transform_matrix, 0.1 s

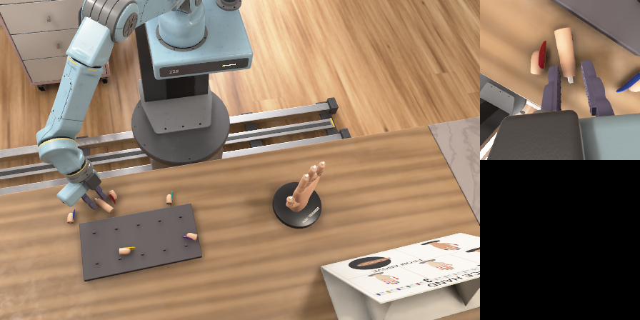R 591 -308 19, 36 33 -87, 66 -75 -1, 24. Base. Camera 1141 -175 1129, -46 20 -87, 23 97 10
matrix: 0.657 0.665 0.356 0.591 0.575 -0.747 0.333 -0.308 0.488 -0.014 -0.873 0.019; gripper: 0.024
base: 0.000 0.000 0.000

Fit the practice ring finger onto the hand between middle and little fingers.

matrix: 0.657 0.664 0.357 0.591 0.575 -0.748 0.332 -0.309 0.487 -0.013 -0.873 0.017
